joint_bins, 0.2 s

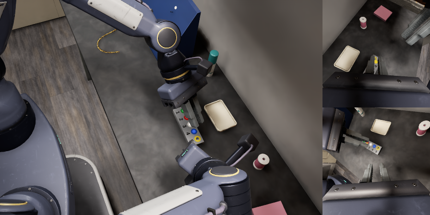R joints 26 15 20 102 13 55 136, 465 -205 114, 21 55 -81, 51 -77 -39, 19. L joints -31 42 -8 88 30 37 114, 517 -111 87, 16 -62 -77, -93 -35 9, 9. Torso joints 385. Camera 276 -380 721, 24 45 -86, 91 -41 4

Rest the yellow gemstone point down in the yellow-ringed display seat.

127 113 125 144 109 107 114 45 104 148 107 105 105 146 155 20 128
